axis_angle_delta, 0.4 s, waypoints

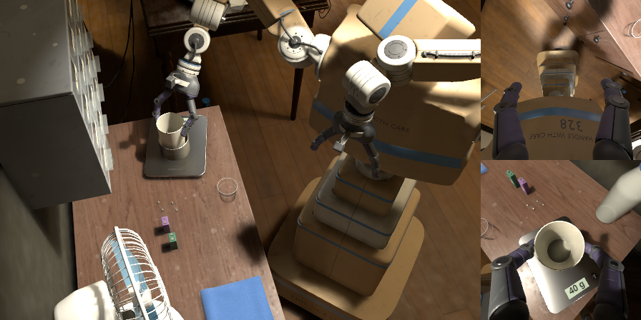R 320 -509 119, 64 0 -77, 0 -100 0, 66, tips 0 -44 146, 0 39 147. L 281 -41 243, 0 0 -100, 0 -100 0, 126, tips 0 75 146, 0 -74 147. Camera 977 97 1148, -51 -30 -81, -51 86 0

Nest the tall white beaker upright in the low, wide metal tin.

right position: 0.0 0.1 -1.3; rotation: -0.64 0.48 -0.61 0.2; gripper: 5.2; thumb: 0.0 0.7 0.0; index: 0.0 -1.1 -0.1
left position: 0.0 0.0 0.0; rotation: -0.33 -0.93 0.18 0.1
